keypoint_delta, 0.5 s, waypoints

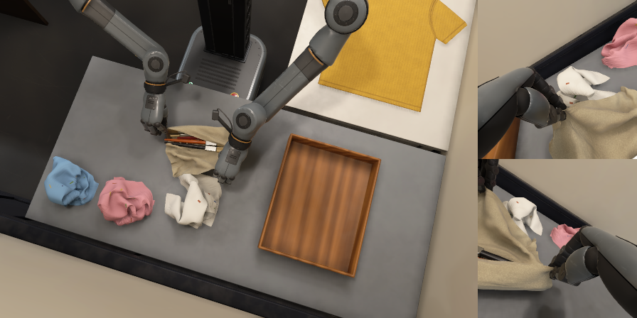R -244 1093 321, 5 95 -30, -29 -28 -92, 0, tips 15 40 124, 24 49 125, 6 49 125, -13 47 121. L -61 1066 177, -22 96 -15, 28 21 94, 0, tips 16 -39 124, 24 -51 125, 6 -47 125, -13 -48 121. Base. Camera 1165, 0 98 20, 100 0 0

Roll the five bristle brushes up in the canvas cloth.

R495501484508504524509508523t505530487i499483492m500491495r500501500 L500500500t504471487i498518491m500508496r500500500 B500500500
